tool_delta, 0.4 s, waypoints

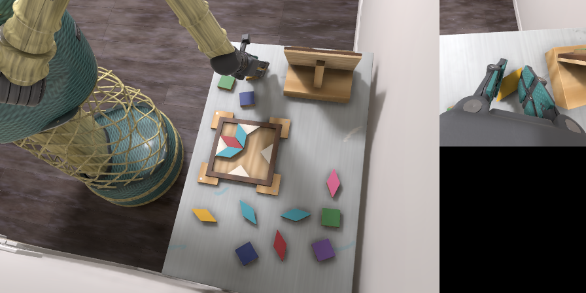R -49 1038 713, 34 83 44, 80 0 -60, 34. Camera 1077, -15 91 38, 99 17 0

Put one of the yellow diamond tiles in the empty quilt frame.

R505501491500500500490
